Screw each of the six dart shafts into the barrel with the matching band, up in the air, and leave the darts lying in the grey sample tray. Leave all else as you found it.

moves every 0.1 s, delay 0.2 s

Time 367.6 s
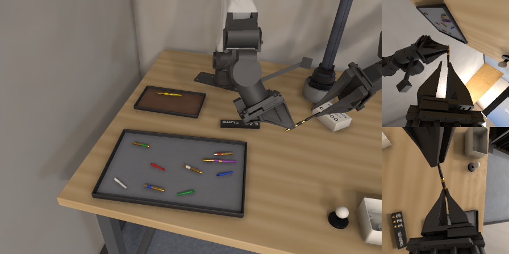C540 R561622396549578462509452413006 L571608404409525467542558430016

L504509495581460522500
L504509497567469517500
L504509499549478511484
L503509500
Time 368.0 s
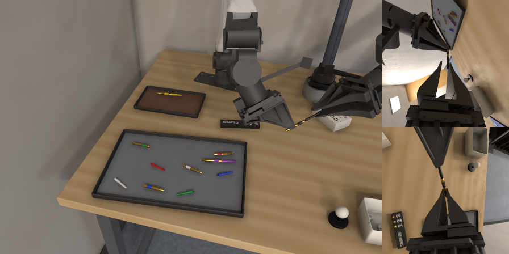C540 R561622396549578462509452413006 L571608403416535458540592496016

L501504500515493504500
L500500499489504497500
L499497498464514491500
L498496500442525486500
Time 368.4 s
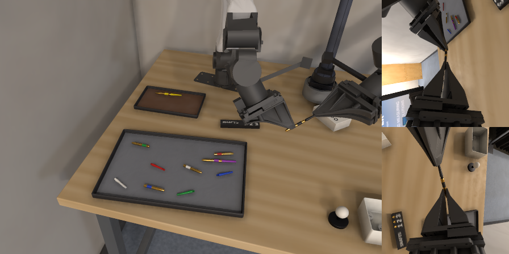C540 R561622396549578462509452413006 L571609403419542459528589536003

L498495502426533481500
L498495503416539479500
L498495504410543478500
L498496504406546478500
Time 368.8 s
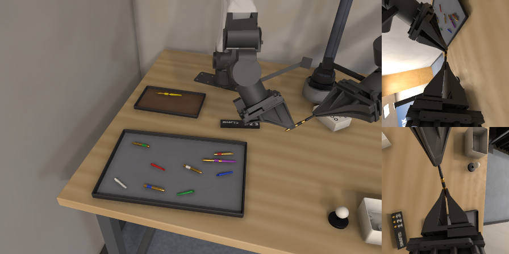C540 R561622396549578462509452413006 L571609403417537458538592507003

L498496504404548479500
L499497505402550480500
L499499505402552480500
L500503506402553480500
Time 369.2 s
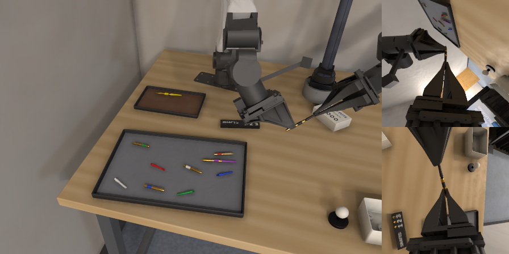C540 R561621396550578462509452413006 L571609404410527465544562436003

L501506506402554481500
L501507506402554481500
L501508506403553482500
L501508507403552483500
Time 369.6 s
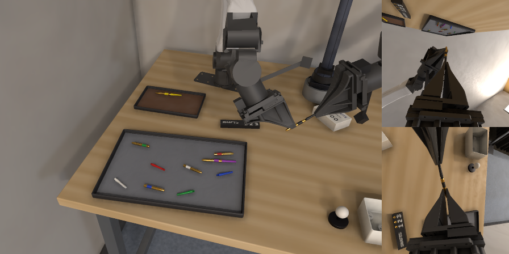C540 R561621396550578462509452412006 L572609404404523483515490402003

L502508506404551483500
L502509504403549483500
L503509503406545483500
L504508502424536485500
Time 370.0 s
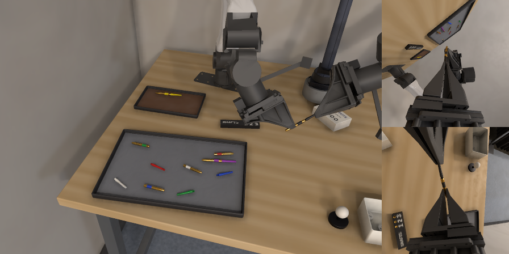C540 R561622396550578462509453412006 L572610404405530499476424439003

L504507501445525488500
hold
L504507501480509494500
hold
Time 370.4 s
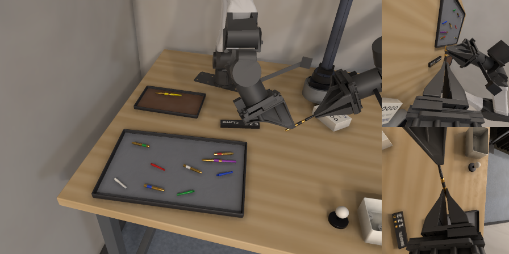C540 R561622397549579463509453412006 L572610403409542503458410510003

hold
L501503503516495501513
L499500504537487506500
L498498505557478509500
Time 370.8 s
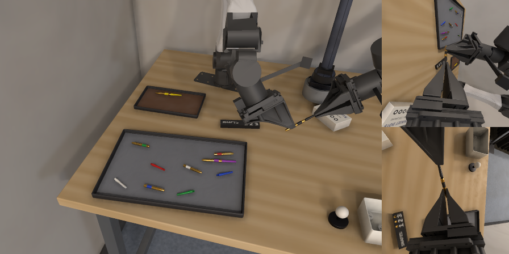C540 R561622397550579463509453412006 L572610403411545502458414527003

L497496505571471512500
L496493505579466515500
L496492504584463516500
L496491504587461518500
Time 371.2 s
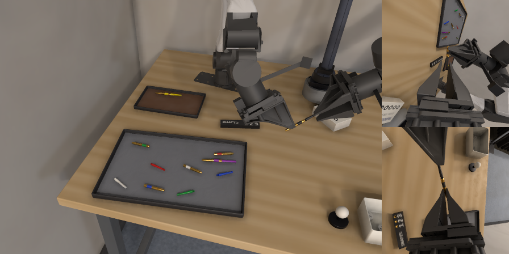C540 R561622397550579463509453412006 L572611403409541503459409497016

L496491503588460519500
L496490502588458520500
L496491501588457521500
L497493500589455521500
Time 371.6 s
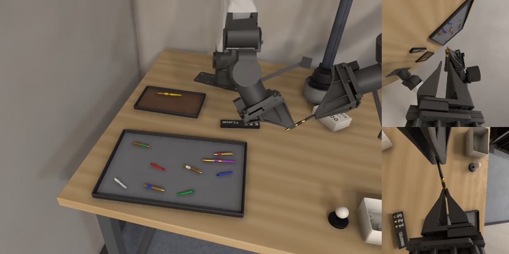C540 R561622397550579463509453412006 L572610403405532499475424439016

L498495499589454521500
L499499497589453521500
L500501496588453521500
L500502495587453522500
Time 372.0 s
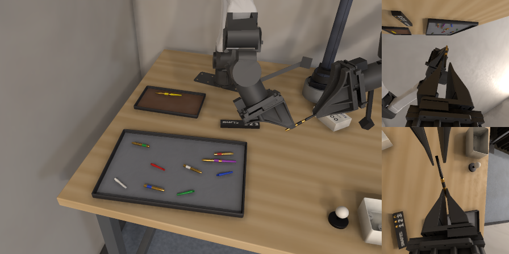C540 R561622397550579463509453412006 L572609404404523483515490402016

L501503494586454523500
L502505494585455523500
L502506493585456524500
L503507493584457524500
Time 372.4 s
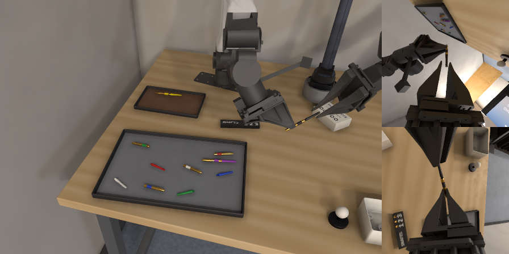C540 R561622397550579463509453412006 L571608404410525465543557430016

L504507494582460523500
L504508496567469517500
L504509499549479512484
L503508500
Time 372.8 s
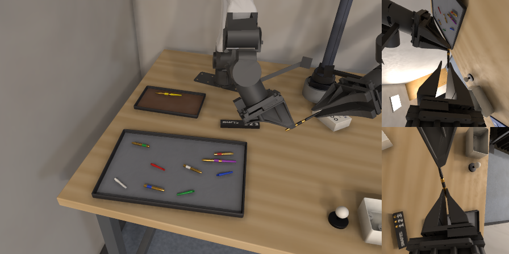C540 R561622397550579463509453412006 L571608403416534457539592496016

L502505501515494503500
L499499500489504498500
L498496499464514492500
L497495501442525485500
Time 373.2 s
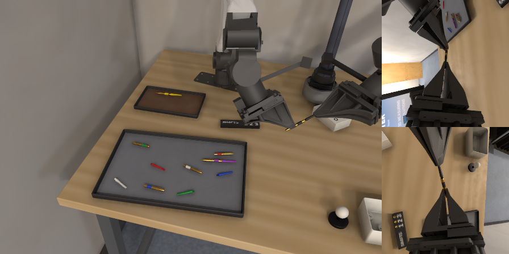C540 R561622396550578463509453412006 L572609403420542458528589536003

L497495502426533481500
L497495503417539478500
L497495504411543477500
L498496504407545477500
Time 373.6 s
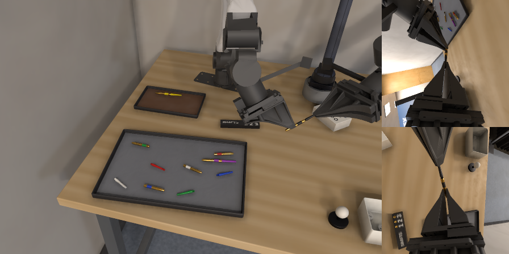C540 R561622396550578463509453412006 L571609403418537456538592507003

L498496505404547477500
L499498505403549478500
L499501505402551478500
L500505504401552478500
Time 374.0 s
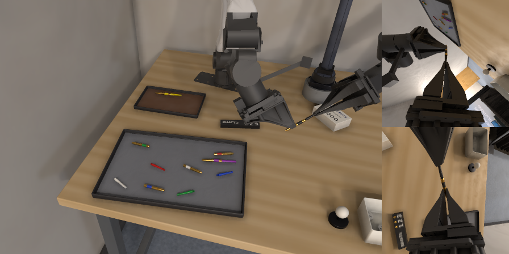C540 R561621396550578463508453412006 L571608403410526464544563436003

L501508504401552478500
R501496499 L502510504401552479500
L502511503402551480500
L502511503402550481500
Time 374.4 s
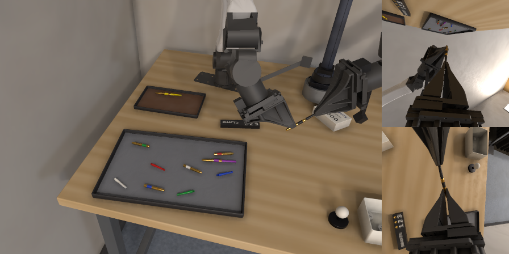C540 R561621397550578463508453412006 L571608404404522483515490402003

L503510502402548482500
L503510500402546482500
L504509497405542482500
L504508496422533485500
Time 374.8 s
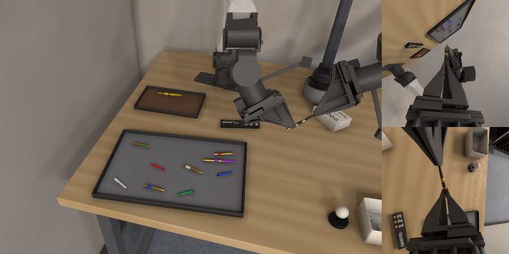C540 R561621396550578463509453412006 L571609404404529501476424439003

L504507495443522488500
hold
hold
L500501499508496500513
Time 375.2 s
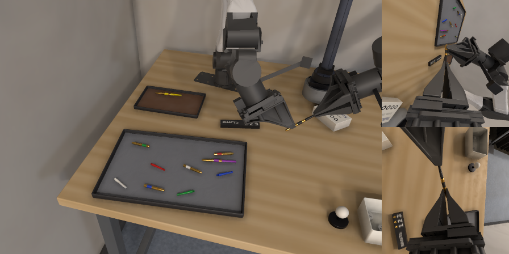C540 R561621396550578463509453412006 L572610404409541504459409504003

L498498502533487505500
L498497503555478509500
L497495503570472512500
L495491504579467515500
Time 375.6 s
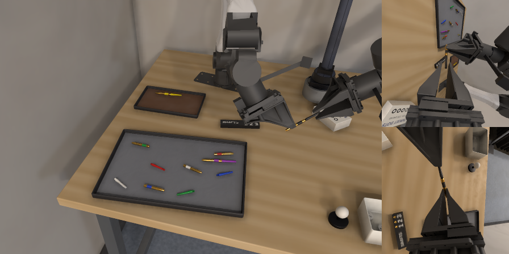C540 R561621396550578463509453412006 L572610403410544503457412522016

L496491504584464516500
L496491504587462517500
L496491503588460518500
L496490502589458519500
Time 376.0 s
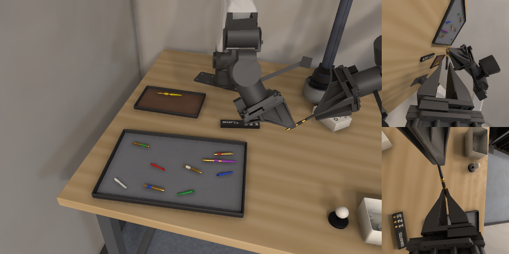C540 R561621396550578463509453412006 L572610403407535502466413464016

L497490500589456520500
L497492499589455520500
L498494498589454521500
L499497497589453521500
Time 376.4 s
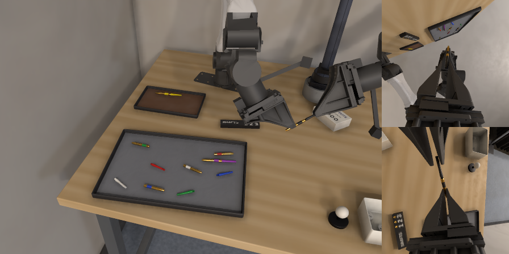C540 R561621396550578463509453412006 L572609404404525492496456410016

L500499496588453521500
L500500494587453522500
L500501494586454523500
L501503493586455523500
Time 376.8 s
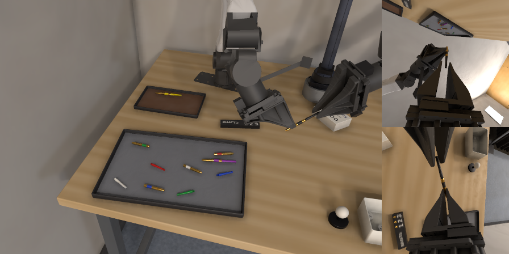C540 R561621396550578463509453412006 L571609404406523474532526409016

L502505493585456523500
L503505493585458523500
L503506494582460522500
L503506497567469518500
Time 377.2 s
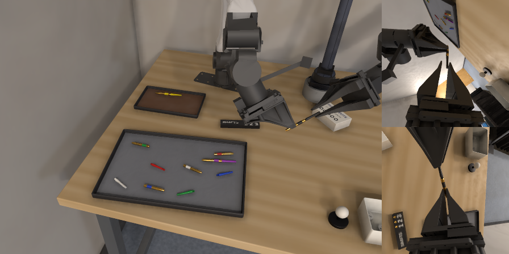C540 R561621396550578463509453412006 L571608404413529460545580461016

L502506499549478512484
L502505499
L501504499515493503500
L500498498489504498500
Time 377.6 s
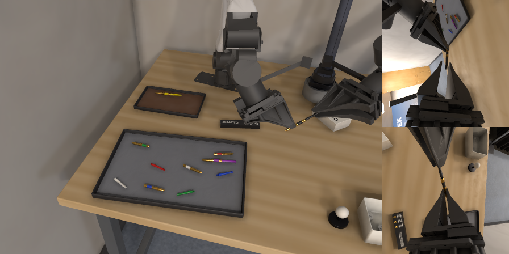C540 R561621396550578463509453412006 L571608403418539458531592525012

L499495498463514492500
L498494499441524486500
L497494502425533481500
L498494502415538479500
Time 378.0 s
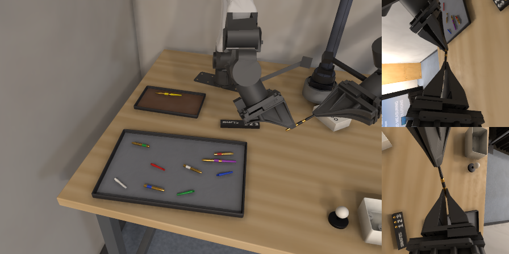C540 R561621396550578462508452412006 L571609403419541458529590533003

L498494503410542478500
L498494503406545478500
L498494503404547479500
L498496504402549479500
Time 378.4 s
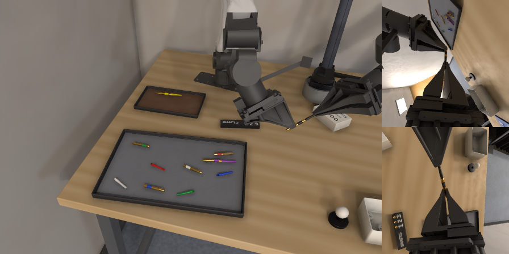C540 R561621396550578462508452412006 L571608403414531459545584471003

L499497505401551480500
L499501505401552480500
L500505506401553480500
L500506506402553481500
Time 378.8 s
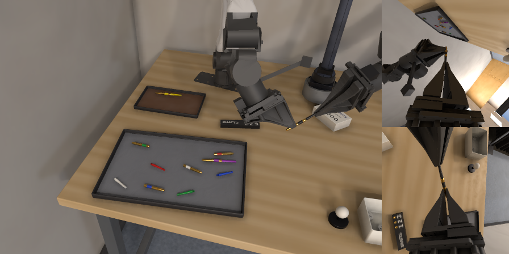C540 R562621396551578463508452412006 L571608404407523473533529410003

L500507506402552482500
L501507505403551483500
L501507505403550483500
L502507503403547483500
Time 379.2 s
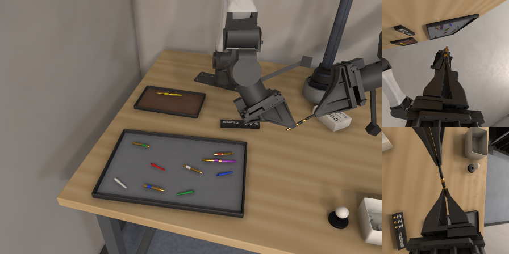C540 R562621396550578463508452412006 L572609404403525492495452412003

L502507501406544483500
L503507500423535485500
L503506499444524488500
hold
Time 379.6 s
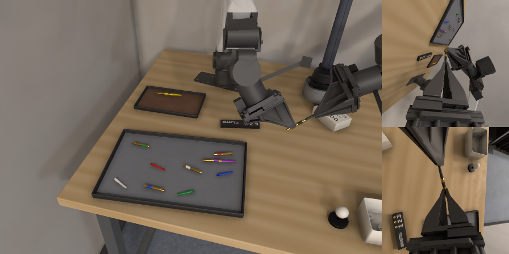C540 R561621396550578462508452412006 L572609403407536503464410477003

hold
L500502502508498500513
L498499504533488505500
L497497505555479509500
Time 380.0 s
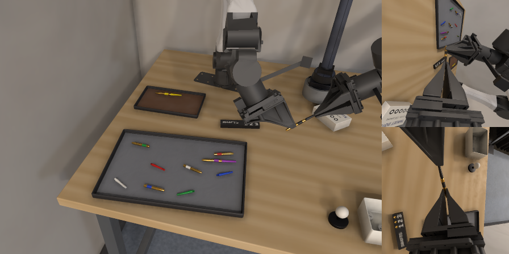C540 R561621396550578463508453412006 L572610403410544502458413524003

L497495505571472512500
L495492505579468515500
L495491505584465517500
L495490505587462518500
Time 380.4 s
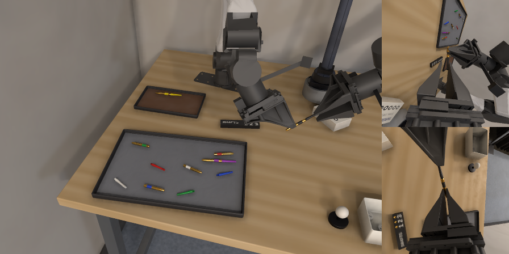C540 R561621396550578463508453412006 L572611403409541502459409497016

L495490504588460518500
L496490502589458519500
L496491500589457520500
L497491499589455521500
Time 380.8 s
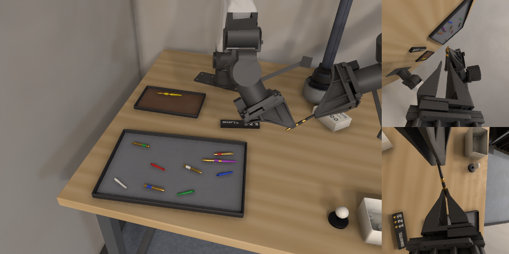C540 R561621396550578463508453412006 L572610404405530499479429432016

L497493498589454521500
L498496496589453522500
L499499495588453522500
L499499494587453523500
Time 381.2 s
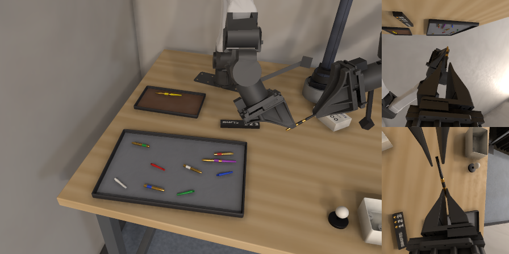C540 R561621396550578463508453412006 L572609404404523483515490402016

L500501493586454523500
L501503493585455523500
L502505493585457523500
L503506494585458523500
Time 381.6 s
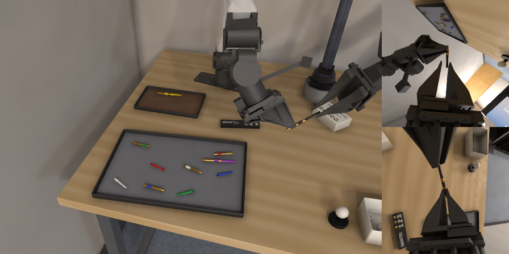C540 R561621396550578463508453412006 L571608404408524468540550423016

L504507494582460522500
L503507497567469517500
L503507498549478512484
L502505499
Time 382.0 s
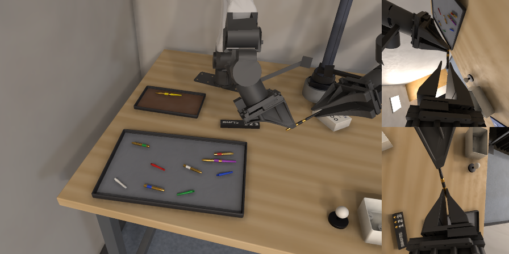C540 R561621396550578463508453412006 L571608403415533458541590487016

L500502499515493504500
L499498498489504498500
L498495498464514492500
L497494500442524486500
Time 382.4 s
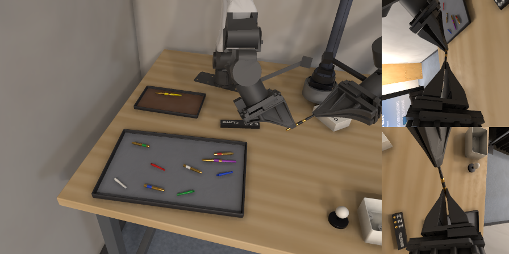C540 R561621396550578462508452412006 L571609403419542458528589536003

L497494502425533481500
L497494503415538479500
L497494503409542478500
L497494503406545478500
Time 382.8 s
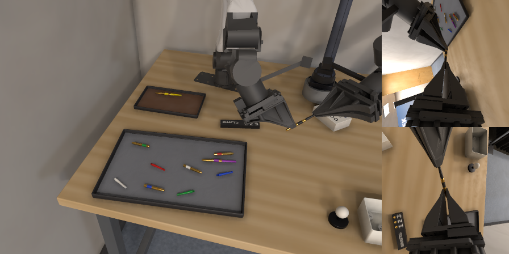C540 R561621396550578462508452412006 L571609403418538457535592515003

L498495503404547478500
L498496504402549479500
L498498504401550480500
L499502505401552480500
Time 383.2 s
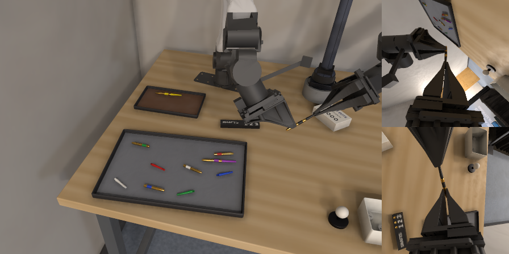C540 R562621396550578463508452412006 L571608404410526464544563435003

L500505505402553480500
L500507505402552481500
L501508505402552482500
L501508505403551482500
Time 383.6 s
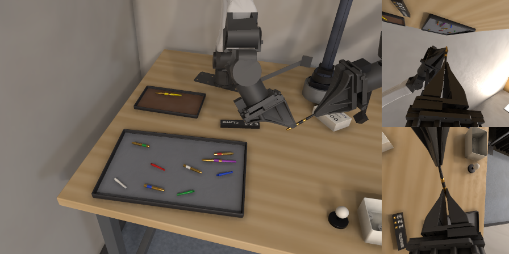C540 R562621396551578463508452412006 L571609404404522483515490402003

L501508504403549483500
L502508502402547482500
L503507501406544483500
L503507499423534485500
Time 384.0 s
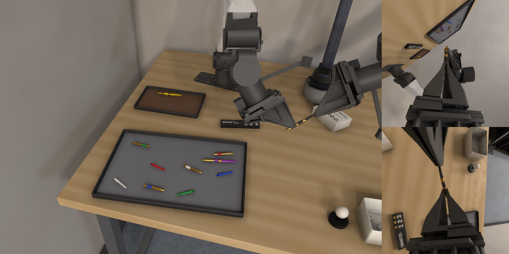C540 R562621396550578462508452412006 L572609404404530499477424439003

L503506498444524488500
hold
hold
L500502502508498500513
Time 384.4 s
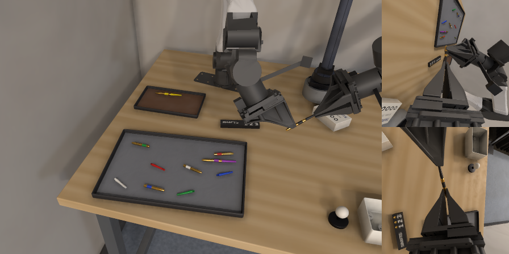C540 R561621396550578463508453412006 L572610403409542503459409510003

L498499504533489505500
L498497505555480509500
L497495506571472512500
L496492505579467515500
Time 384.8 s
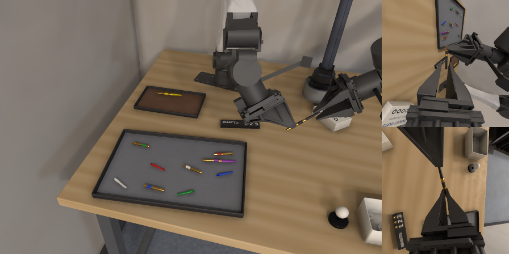C540 R561621396550578463508453412006 L572610403410544502457412522016

L496491504584464516500
L496490504587462517500
L496490503588460518500
L496490502589458519500
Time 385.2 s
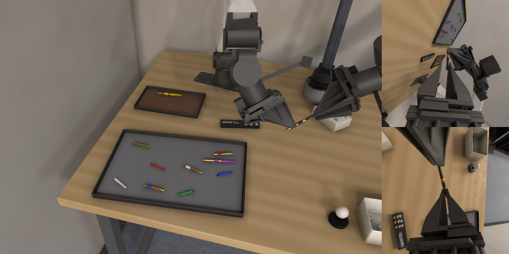C540 R561621396550578463508453412006 L572610404407536503466413464016

L496490500589456520500
L497492499590455520500
L497494498589454521500
L498497497589453521500
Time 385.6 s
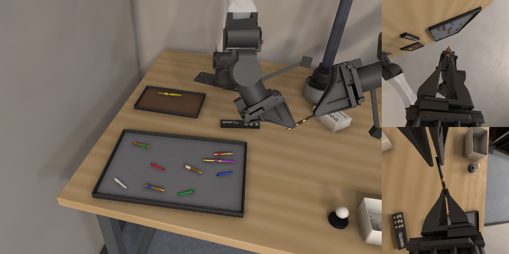C540 R561621396550578463508453412006 L572609404404525493495456410016

L499499496588453521500
L500500494587453522500
L501502494587454523500
L502504493586455522500
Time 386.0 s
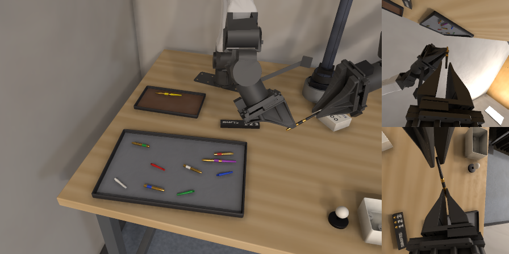C540 R561621396550578463508453412006 L571609404406523474531526409016

L503506493585456523500
L504507494585458522500
L504507494582460522500
L504507497567469517500
